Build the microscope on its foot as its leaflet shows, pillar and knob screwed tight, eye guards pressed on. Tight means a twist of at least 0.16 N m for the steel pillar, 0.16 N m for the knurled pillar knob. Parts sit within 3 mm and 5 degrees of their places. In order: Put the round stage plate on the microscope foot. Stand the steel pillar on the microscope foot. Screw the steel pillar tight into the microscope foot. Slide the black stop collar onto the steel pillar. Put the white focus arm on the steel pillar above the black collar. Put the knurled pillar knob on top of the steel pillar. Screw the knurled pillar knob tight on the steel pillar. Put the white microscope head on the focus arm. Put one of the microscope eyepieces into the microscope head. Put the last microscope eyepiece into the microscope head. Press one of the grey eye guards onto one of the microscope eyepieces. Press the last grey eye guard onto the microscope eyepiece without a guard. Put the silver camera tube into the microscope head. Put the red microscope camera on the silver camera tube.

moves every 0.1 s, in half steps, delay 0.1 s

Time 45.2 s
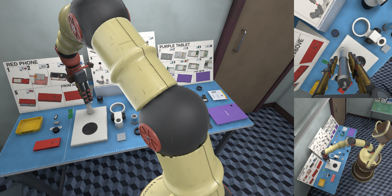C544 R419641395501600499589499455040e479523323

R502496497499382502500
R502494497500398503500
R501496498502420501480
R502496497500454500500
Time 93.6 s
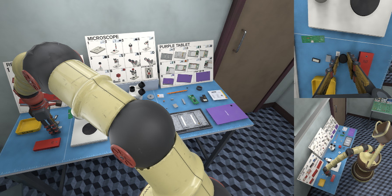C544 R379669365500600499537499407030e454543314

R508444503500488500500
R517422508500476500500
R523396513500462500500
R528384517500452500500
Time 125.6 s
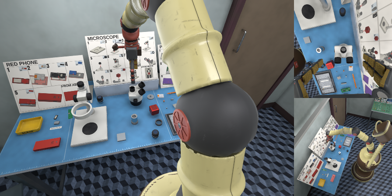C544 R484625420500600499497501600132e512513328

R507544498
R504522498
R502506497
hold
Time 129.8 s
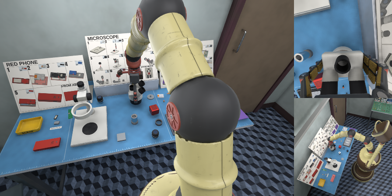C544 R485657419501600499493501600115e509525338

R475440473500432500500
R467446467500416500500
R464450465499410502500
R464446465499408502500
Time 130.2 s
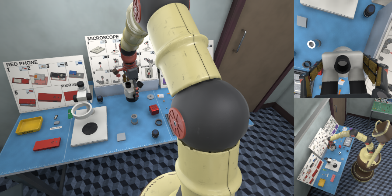C544 R479647414500600500444501583115e508518331

R467446464499406502500
R467446464500406500500
R467446464500408500500
R464446465500408500500
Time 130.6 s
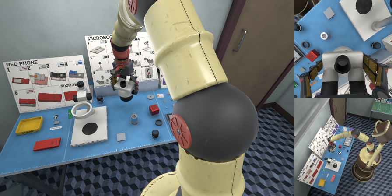C544 R471638407500600500404501529115e506513324

R465446463499406502500
R465448463499406502500
R466446466500408503500
R466446466500408500500
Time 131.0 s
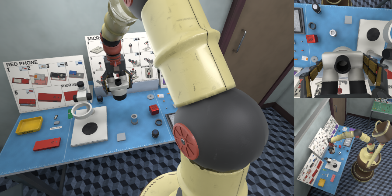C544 R463628399500600499407500462115e505508317

R467446464500406500500
R464446465500406500500
R465448463499408502500
R466446466500408500500
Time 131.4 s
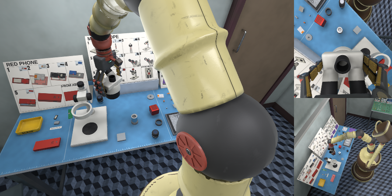C544 R455618392500600499460499408115e504503309

R467448464500408500500
R464446465500406500500
R463448463499406502500
R461454462499408502500
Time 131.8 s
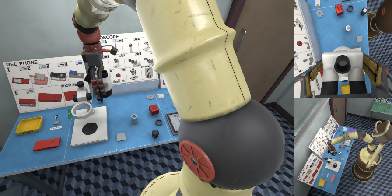C544 R448610385501600499519499402115e503501305

R461462459500408500500
R458468457502406501500
R456474456502406501500
R454480454499408502500
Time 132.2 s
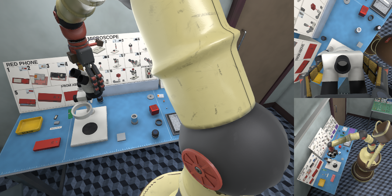C544 R439605377501600500577499436115e502499300

R454482454500408500500
R458484457500412500500
R464488459499422502500
R472504468499440502500
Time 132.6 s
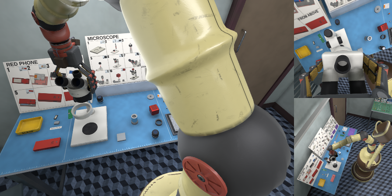C544 R429603368501600500600499496115e499499296

R483522479499460502500
R493532489500480500500
R501528496
R502518497
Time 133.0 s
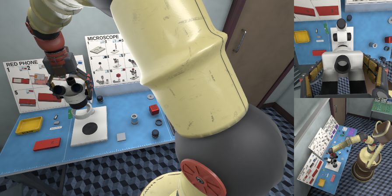C544 R425610365501600500598499521115e496500297

R502512497500500503500
R501508498
R504508498500500500500
hold
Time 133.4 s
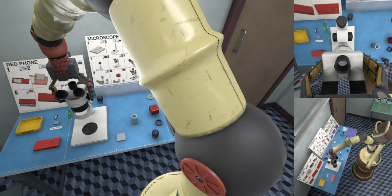C544 R425614365500600500598500521115e495501297

hold
hold
hold
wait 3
R503496500
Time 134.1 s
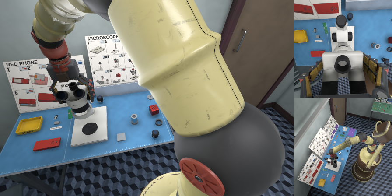C544 R425615365501600500598499521115e495501298

R503502500
R504504498
R502504497
R502504497
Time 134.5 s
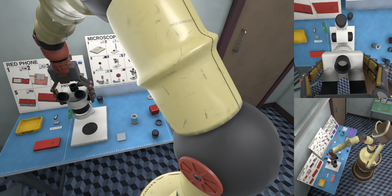C544 R425618365501600500598500521115e494502298

R502506497
R503510500
R503512500
R501514498
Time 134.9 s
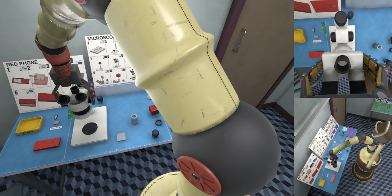C544 R425621365501600500598499521115e493503299

R502512497502500501500
R501512498
R501510498
R501508498
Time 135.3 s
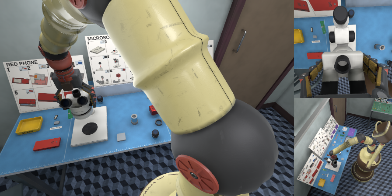C544 R425626365500600500598500521115e492505300

R501504498
R501498498
hold
hold
hold
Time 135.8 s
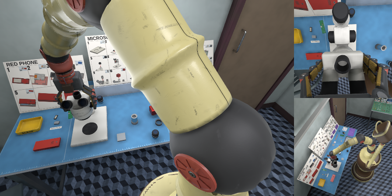C544 R425628365500600500598500521115e491505301

hold
hold
hold
R503498500500500500515
R503498500500500500513
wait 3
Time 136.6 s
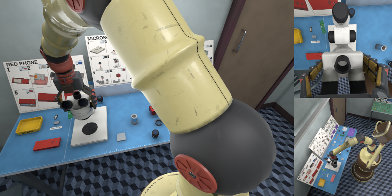C544 R425628365500600500598500521116e491505301

hold
R504498495
hold
R502492497
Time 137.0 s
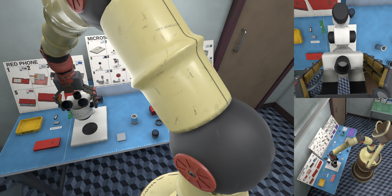C544 R425628365500600500598500521128e491506301

R502480497
R501460498
R501436498
R504418498
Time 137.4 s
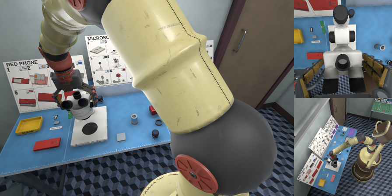C544 R425625365500600500598500521128e492504300

R504406498
R504418518500504500460
R502440552502512501460
R503470591503520500460
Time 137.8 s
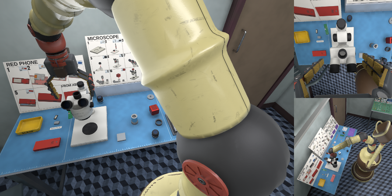C544 R425608366500600501598500520128e496500297

R505490618503526500500
R505500631503528500500
R505502633507528501460
R507520622507530501460
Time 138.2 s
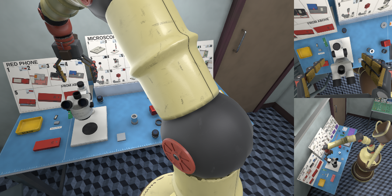C544 R426604389501600501600499503121e491507310

R506552606507532501460
R505588582507532501460
R504614556508528499460
R504624531507522501464
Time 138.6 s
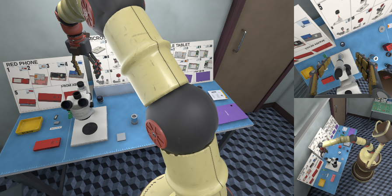C544 R426618413502600505598499479081e485522327

R504622518506516499500
R504608511504510501500
R504590508
R505568504
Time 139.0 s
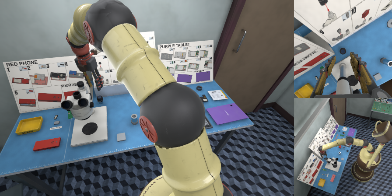C544 R427639417503600507595499469050e482530332

R504544501
R504524498
hold
hold
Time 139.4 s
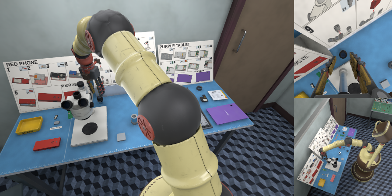C544 R427651418503600507595499469049e480534334

hold
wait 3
R503510500
R504526501
R506542502
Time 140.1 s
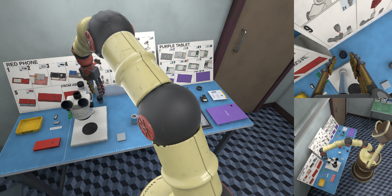C544 R427652418503600507595499469049e480536335

R505544504
R504536501
R503524500
R503514500
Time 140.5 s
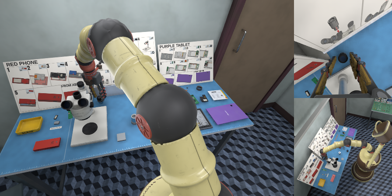C544 R428661419503600507595499469049e479539337

R503514500
hold
hold
R502496497
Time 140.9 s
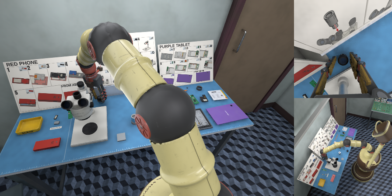C544 R428664419503600507595499469049e478541338

R502496497501500498477
R502496497
hold
hold
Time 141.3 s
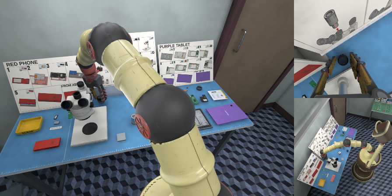C544 R428664419504600508595499469049e478541338

hold
hold
hold
hold
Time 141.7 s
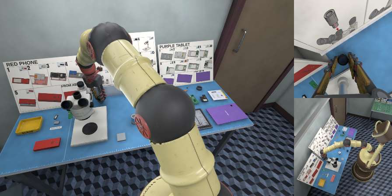C544 R428664419504600508595499469036e478541338

hold
hold
hold
hold
R501486498
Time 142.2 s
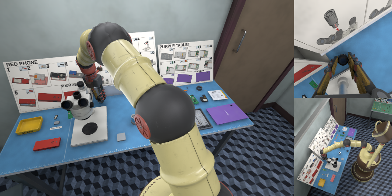C544 R428664419504600508595499469035e478541338

R501472498
R501448498502498501500
R504428498504496501500
R503404500511494499500
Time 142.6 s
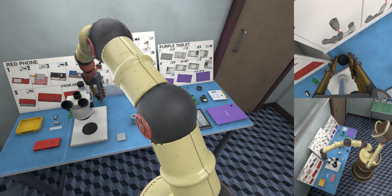C544 R428656419503600509595500470035e480536335

R503388500515492497500
R501380498516490495500
R501380498515488497500
R502380501515488497500
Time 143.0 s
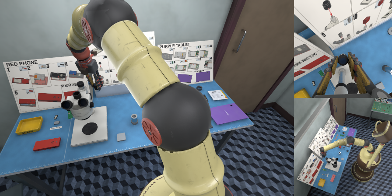C544 R428636419504598520597501476035e483526328

R502380501516490495500
R503378500516490495500
R501380496516490495500
R502382481518488496500
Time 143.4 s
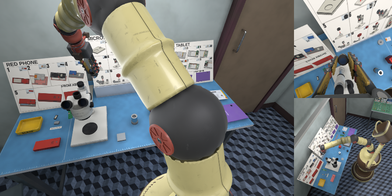C544 R428611420505595531599500484035e487515319

R501394460520488498500
R498416430521486499500
R498444405520486498500
R496470391518488499500
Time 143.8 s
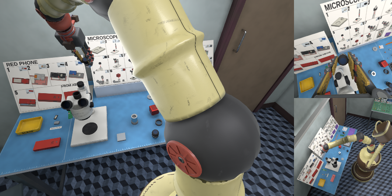C544 R427592410503589545600500494035e493504305

R496488385517490501500
R496496385516490499500
R496496385516490499500
R496496385514490501500
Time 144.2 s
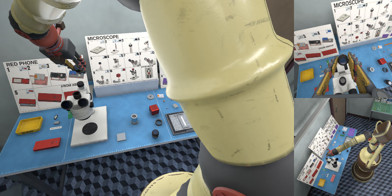C544 R425590386499582557600500502035e503496286

R495496382514490501500
R495496382514488501500
R497496384514488501500
R496496385514490501500
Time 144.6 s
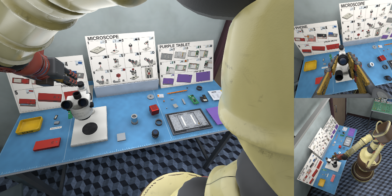C544 R424589362493574566599500510035e512493273

R496498391513490500500
R496514411513490500500
R498530438512492501500
R499538469509494502500
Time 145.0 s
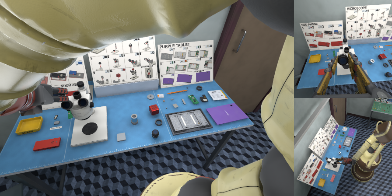C544 R422591342488567573598499517035e519493266

R501534493506496499500
R502524504503498500500
R501518508
R499510507
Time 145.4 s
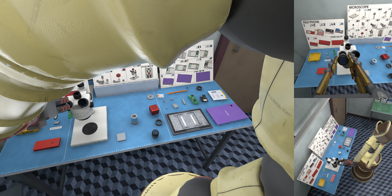C544 R422598340486564576598498520035e517495266

R501508508
R501504506
hold
hold
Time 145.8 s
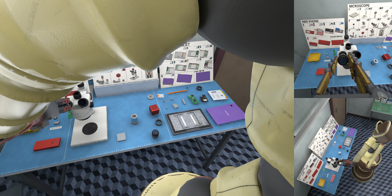C544 R422601342486564575598499520035e515496267

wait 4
R503500502502498501500
R502504507
R502506507502498501500
R501504506
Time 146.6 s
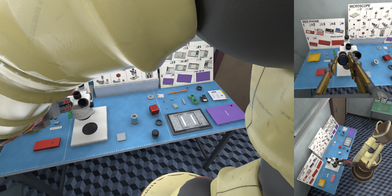C544 R422601343485564576598499521035e515496267

R499504507
R498506509
R499510512
R500512513
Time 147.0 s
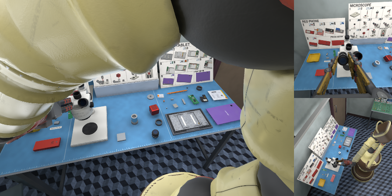C544 R421603345485563576598499521035e513497268

R501510511
R501506508
hold
hold
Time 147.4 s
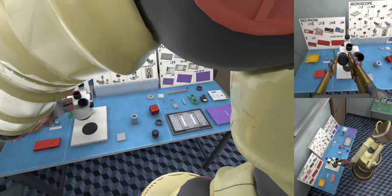C544 R421606348484563576598499521035e511498269

hold
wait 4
R501498498500500500515
R501498498500500500510
hold
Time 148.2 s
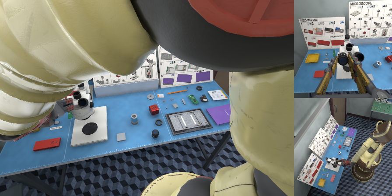C544 R420606348485563576598499521036e511498269

hold
hold
hold
R505492494
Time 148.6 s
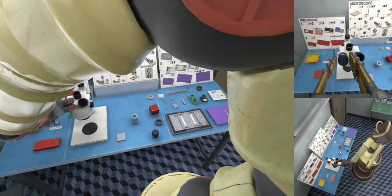C544 R420606348485563576598499521045e511498269

R505486486
R512472474499500502504
R522456459497502500500
R549450467491510498500
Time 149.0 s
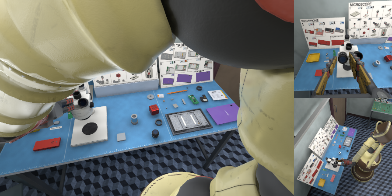C544 R422603344484564575598499521045e513497268

R586456491481522498500
R610488512472530496500
R618532518470532497500
R615566518470532499500
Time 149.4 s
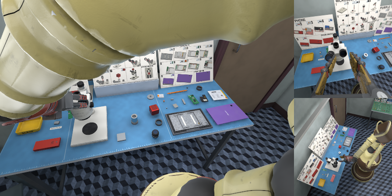C544 R439598343496574567600500506049e526493264

R612578516472532501500
R613576514472532501500
R613576514472532503500
R613576514474532505500
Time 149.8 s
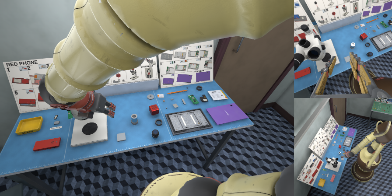C544 R462614346508586550599501483049e528492265

R613576514474532505500
R610574515474530508500
R610574515474530510500
R609572514477530510500
